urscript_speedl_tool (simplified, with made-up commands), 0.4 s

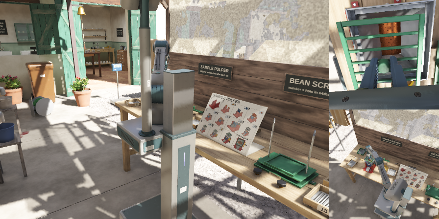R -9 394 1929, -1 100 0, 82 1 57, 19. Base. Camera 652, 0 31 95, 100 0 0

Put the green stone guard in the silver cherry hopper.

speedl(in_tool([0.026, 0.032, 0.018, 0.00, 0.00, 0.00]), a=5)
rq_move(255)
set_base([0.000, 0.000, 0.000])
